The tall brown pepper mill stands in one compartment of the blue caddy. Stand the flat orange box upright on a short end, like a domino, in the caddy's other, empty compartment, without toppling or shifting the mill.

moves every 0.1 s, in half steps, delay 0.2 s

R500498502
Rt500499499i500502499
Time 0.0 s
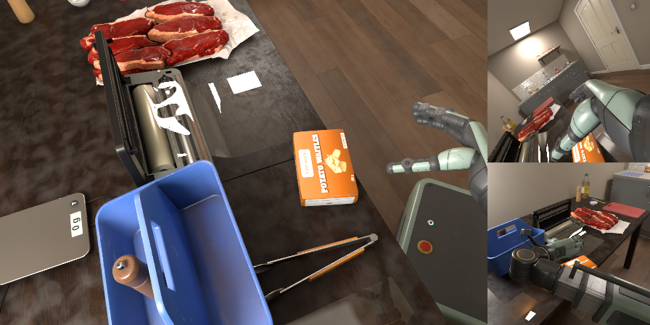C555 R550617337419532550550491586096t515488623i521606624m504606625r487607622e596613304

Rt500492497i500509496m500505498r500503499
Rt498485492i500516491m500513492r500510495
Rt499480487i500522485m500518487r500513491
R500500504t501483486i500515488m500518486r500520485
Rt500491492i500510490r500514488
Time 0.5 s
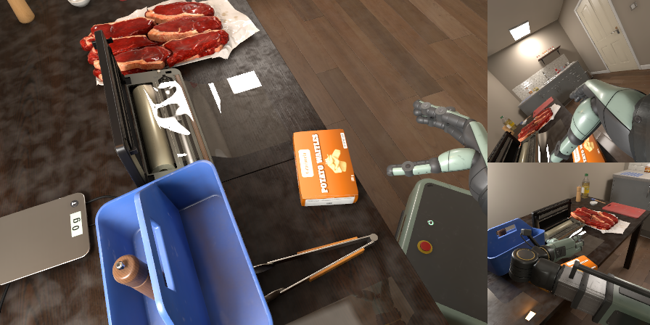C555 R550617337419532550550491586096t514477618i521615620m504615621r487613619e596613304

Rt501496495i500505494m500506495r500510492
hold
Rt501500500i500499500m500500501r500501500
R487502513500498496500t500504504i500496504m500496504r500496504
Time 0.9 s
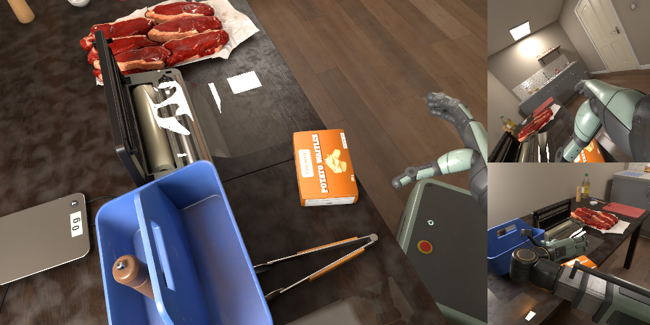C555 R550617337419532550550491586096t515464607i521629608m504630609r487630605e596613304

R467506526503494488500m500495504r500495505
R445512542509484475500t500505505i500496504m500494505r500494505
R430514551515472459500i500496503m500496503r500496503
R429516556516460445500t500503502
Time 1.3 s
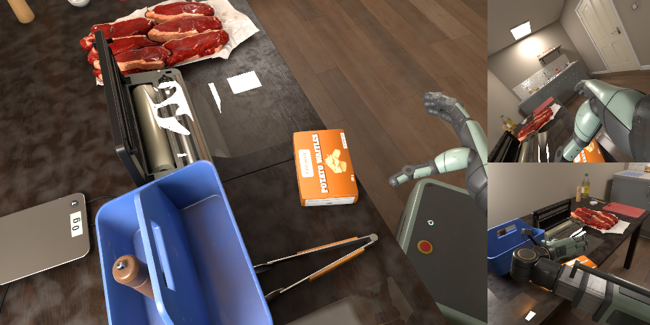C555 R547618339420534549548489587096t515467610i521626611m504626612r487626609e594613307

R433514559513450439500t500501500i500498501
R443516564511444437500t500507503i500494503m500497501
R452518569507438438500t500501501i500500501m500500501
R462524574505434440500t500502502i500499501m500499501
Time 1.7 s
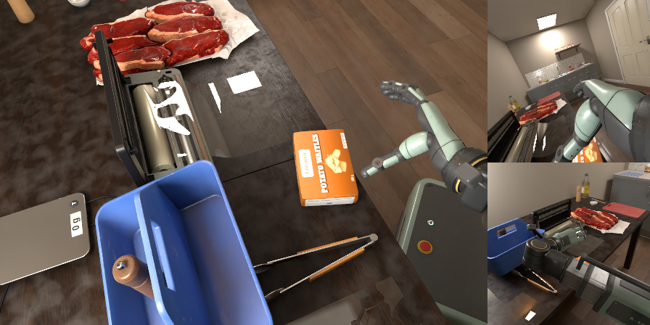C555 R536622347424554535522471593096t515470612i521622613m504623615r487623611e591611319

R467528579502432444500t500508504i500495502m500496501
R475534582500430448500t500498499i500500499m500500499
R481538584495428451500i500503499
R487544583493426457500i500505498m500503499
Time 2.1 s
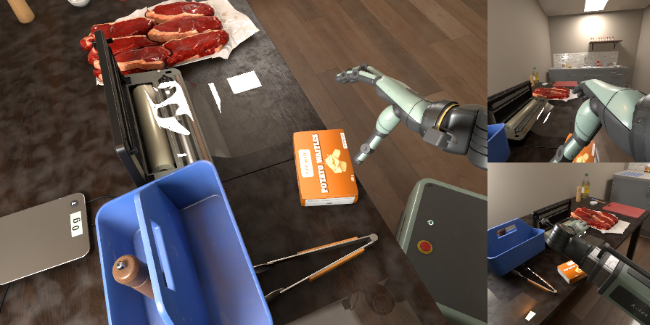C555 R530627358438577512478469592096t515477616i521617616m504619616r487623611e592607339

R491548581488424460500
R494554576486422464500
R496558572481420468500
R497562566479420471500
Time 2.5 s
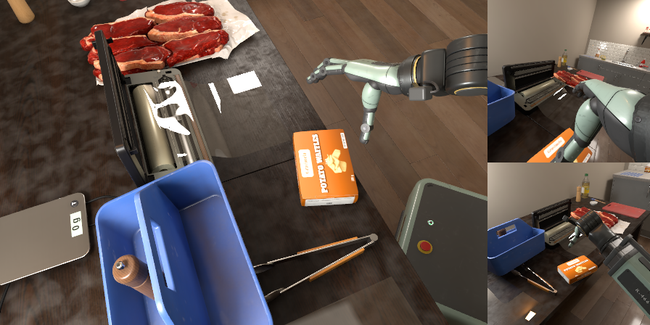C555 R528635370460591487437483576096t515471614i521622614m504622615r487623611e591605363

R497566560476420477500
R496572554477418487500
R494582550478416498500
R493594542483426506500
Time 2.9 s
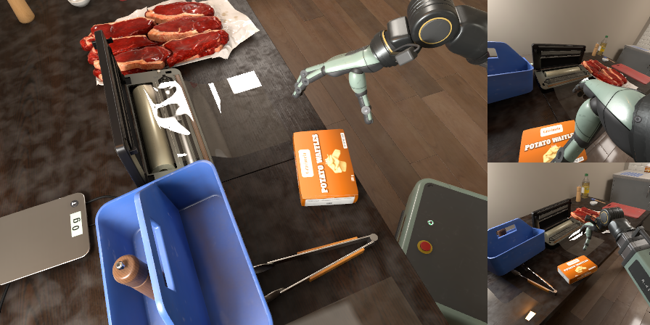C555 R529648380490592461407505536096t515471614i521622614m504622615r487623611e584609387

R492610533489440511500
R492606519495462511500
R495588508
R498558500
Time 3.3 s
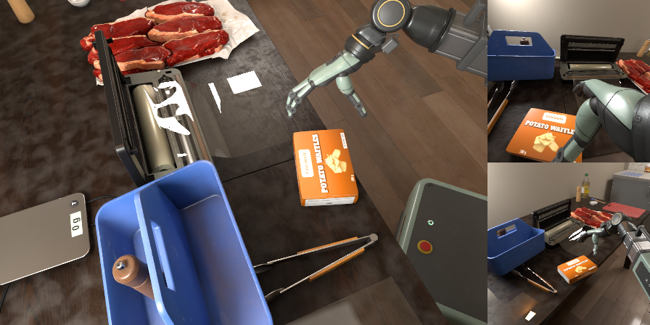C555 R528662385502588453400503502096t515471614i521622614m504622615r487623611e577624403

R500530498502498502500
hold
hold
hold
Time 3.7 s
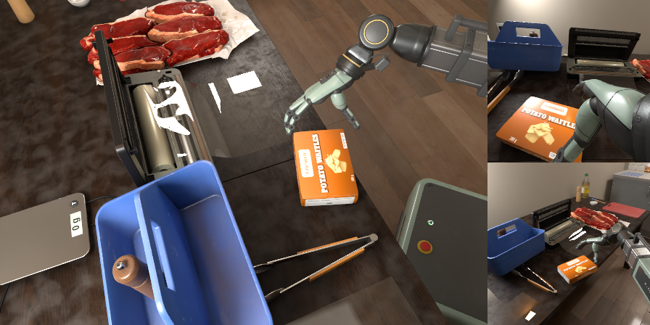C555 R528671385502588453400500497096t515471614i521622614m504622615r487623611e577630403

R496514496
R495530487
R496544479
R499550476
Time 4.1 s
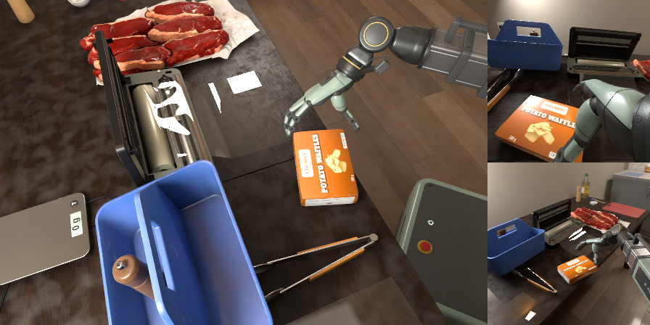C555 R528673384502588453400500497096t515471614i521622614m504622615r487623611e577631403

R499548476
R498546478t500502501i500497502m500499501r500498502
R500540480t500505503i500494504m500495504r500494504
R500534484i500494504r500494504
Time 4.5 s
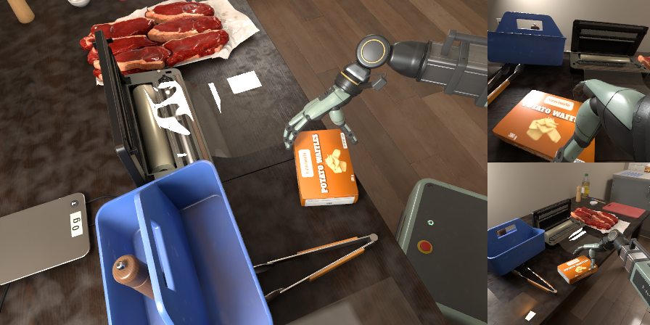C555 R527681380502588453400500497096t515472614i521622614m504622615r487623612e577638399

R501522488i500495503m500495503r500494504
Rt499498498i500495503m500495503r500495503
Rt499499499i501500500m500495503r500499500
Rm500496503
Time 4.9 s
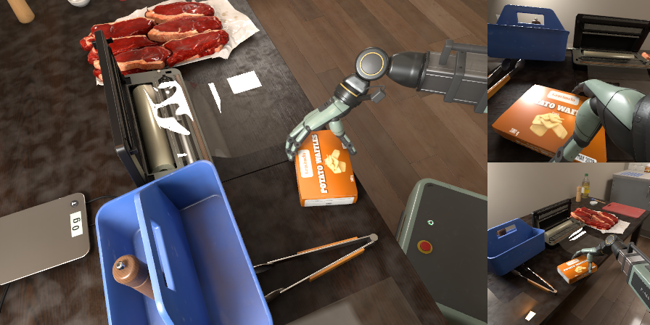C555 R527685378502588453400500497096t516472614i521615619m504615620r488617616e577641398

Ri500501499m500495503r500501499
Rt498505503i499496502m500499500
Rt499514506i499490504m500496500r500498501
Rt499523509i499485506m500493501r500496502
R498494502t499523508i500484505m500490501r500495502
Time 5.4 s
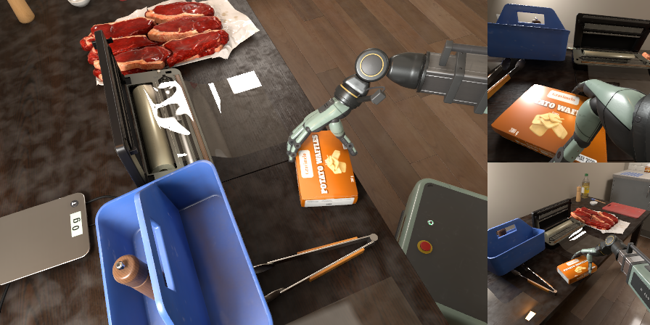C555 R528685378502588453400500496096t517475615i521615618m504614621r488618615e577641397

R498478502t498523508i500482506m500488503r500495502
R498454500
R498426500
R498400498500498500500t500523507i500485505
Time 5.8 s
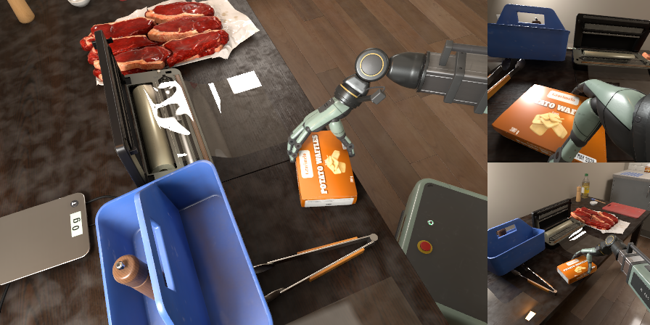C555 R527683378502588453400500497096t515477617i521612620m503611622r488615616e577639397

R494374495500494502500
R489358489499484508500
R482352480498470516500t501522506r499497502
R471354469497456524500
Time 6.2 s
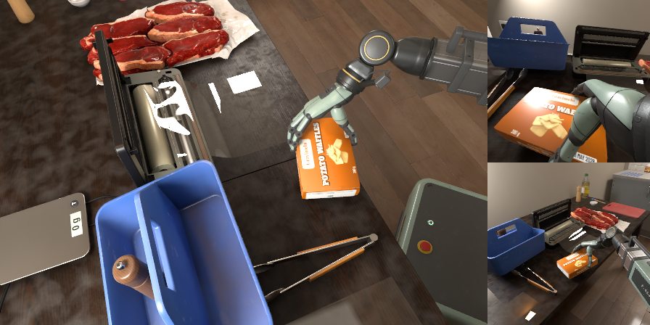C555 R527668377502589454400500495096t515478618i521613620m503611622r488615616e576625397

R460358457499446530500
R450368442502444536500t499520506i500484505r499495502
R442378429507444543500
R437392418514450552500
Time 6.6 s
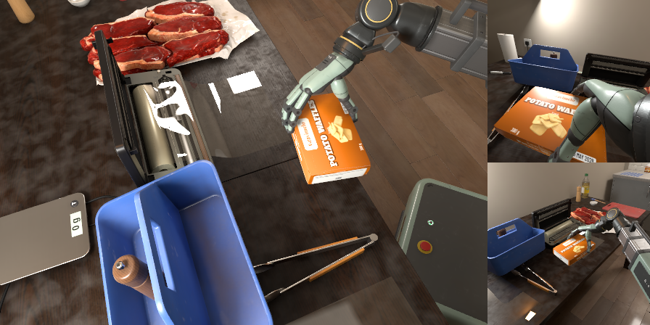C555 R522645372501589454405487472096t517479618i521613620m503612623r488615616e568609398

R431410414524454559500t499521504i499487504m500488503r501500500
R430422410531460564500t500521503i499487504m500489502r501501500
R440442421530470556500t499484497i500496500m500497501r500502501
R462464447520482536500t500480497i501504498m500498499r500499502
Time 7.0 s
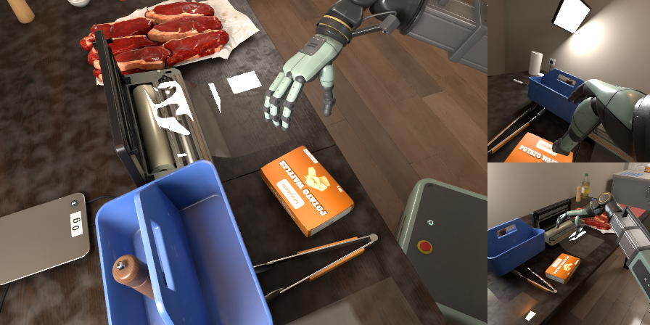C555 R511628359488592462424467445078t516503625i521594626m504598625r488611618e558599390

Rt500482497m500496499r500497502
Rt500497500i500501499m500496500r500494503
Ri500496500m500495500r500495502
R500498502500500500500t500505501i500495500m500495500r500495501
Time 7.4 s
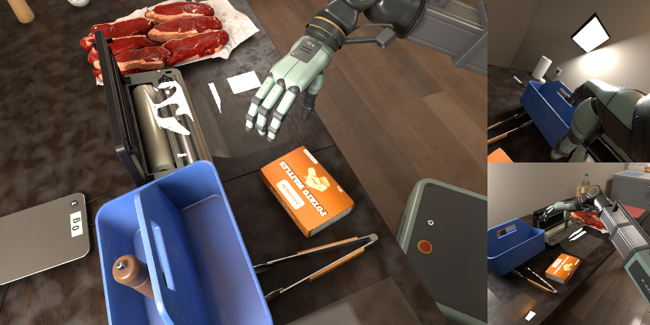C555 R505623351473592471438460433090t515489623i521595625m504592625r488610620e556596383

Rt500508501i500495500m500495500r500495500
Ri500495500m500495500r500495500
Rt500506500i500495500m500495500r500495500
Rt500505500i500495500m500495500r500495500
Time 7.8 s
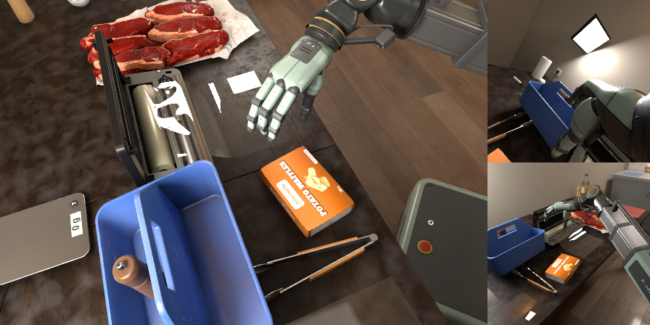C555 R505622351473592471438460433075t515496624i521587625m504586625r488602621e556596383

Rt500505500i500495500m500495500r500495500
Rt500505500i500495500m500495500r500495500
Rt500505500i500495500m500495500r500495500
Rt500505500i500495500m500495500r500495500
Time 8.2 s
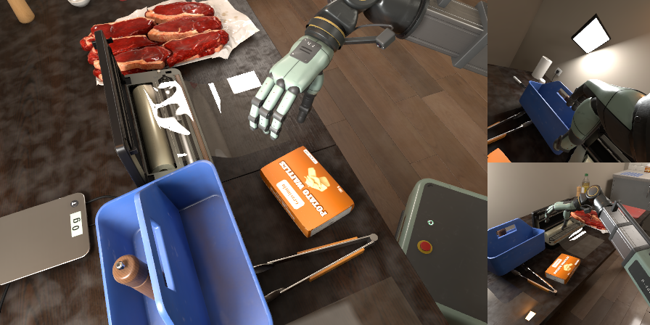C555 R505622351473592471438460433065t515501624i521582625m504580625r488597621e556596383

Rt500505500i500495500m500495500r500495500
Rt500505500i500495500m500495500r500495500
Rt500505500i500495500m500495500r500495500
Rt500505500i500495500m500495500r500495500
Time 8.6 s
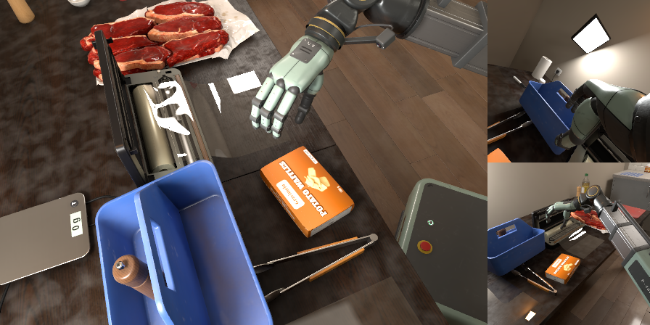C555 R505622351473592471438460433052t515507624i521576625m504574625r488590621e556596384

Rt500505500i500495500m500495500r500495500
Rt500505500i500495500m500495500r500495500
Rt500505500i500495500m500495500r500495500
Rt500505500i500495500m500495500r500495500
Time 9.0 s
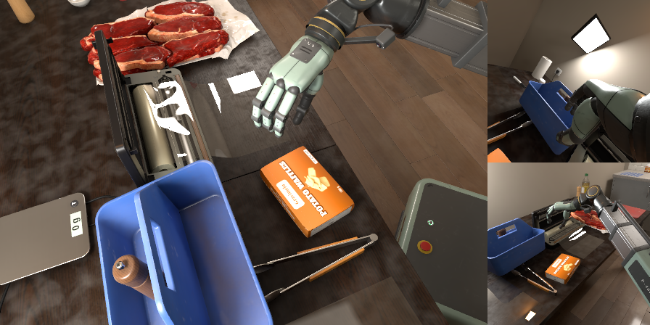C555 R505622351473592471438460433040t515513624i521570625m504568625r488584621e556596384

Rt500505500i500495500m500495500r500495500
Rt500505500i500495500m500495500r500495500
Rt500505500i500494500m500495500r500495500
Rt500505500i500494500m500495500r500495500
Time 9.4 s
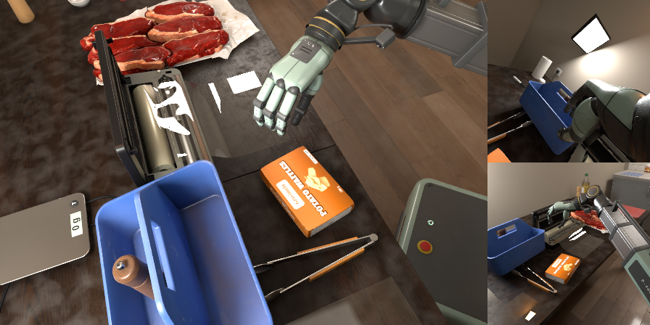C555 R505622351473592471438460433028t515519624i521563626m504562625r488578621e556596384

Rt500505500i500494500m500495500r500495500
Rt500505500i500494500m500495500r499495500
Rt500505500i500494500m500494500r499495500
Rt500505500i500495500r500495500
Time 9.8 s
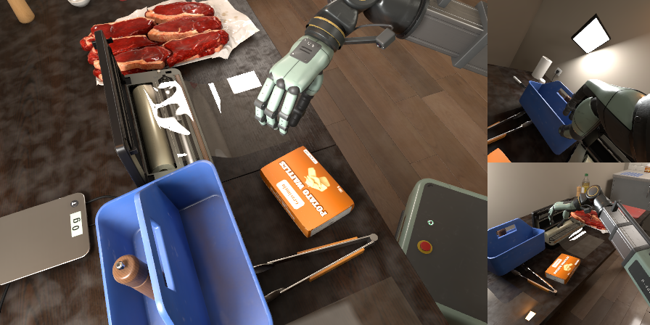C555 R505622351473592471438460433014t515526624i521555626m504555626r488571621e556596384

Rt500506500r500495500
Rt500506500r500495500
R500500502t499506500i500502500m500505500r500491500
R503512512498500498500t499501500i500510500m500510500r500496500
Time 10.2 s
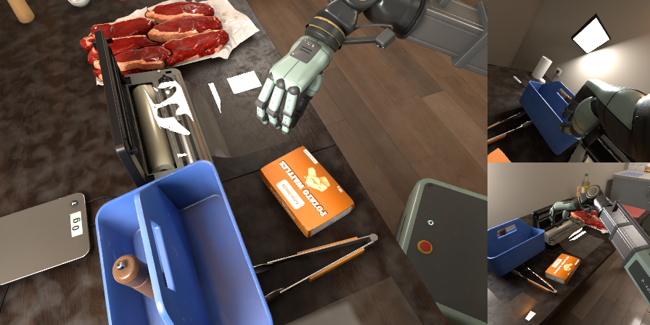C555 R505622351473592471438460433004t516531625i521551626m504550626r487565621e556596384

R505528529497502494500t500496500i500513500m500513500r500502500
R507556547494506481500t500491500i500514499m500513500r500508500
R505584561488508464500t500489500i500513500m500512500r500511500
R503608567486512446500t500489500i500512500m500511500r500511500
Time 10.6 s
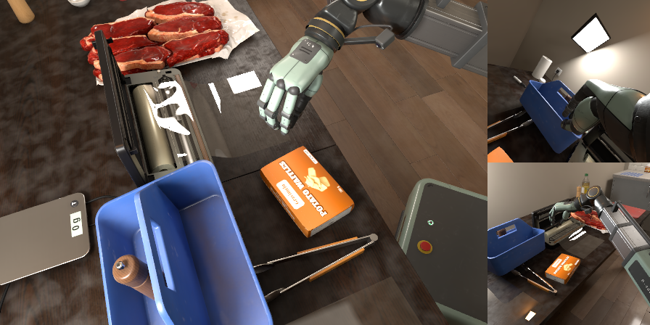C555 R505625353474592470437460433013t515532625i521560626m504561625r487562622e556598386

R501624566483512434500t500489500i500512500m500511500r500511500
R500634558486514428500t500489500i500511500m500511500r500511500
R502642551490514428500t500488500i500511500m500511500r500511500
R504638539494514443500t500488500i500511500m500511500r500511500
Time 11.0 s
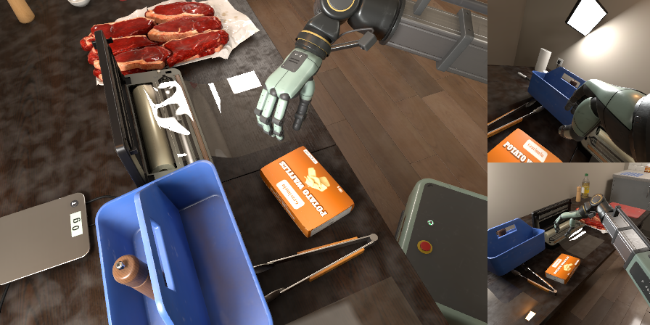C555 R507642363499593463424475440042t515519625i521575626m504576625r487576622e548610396

R507628525498514462500t500488500i500511500m500511500r500511500
R509602511500510480500t500489500i500511500m500511500r500511500
R508576501t500489500i500511500m500511500r500511500
R506546499502502498500t500489500i500511500m500511500r500510500
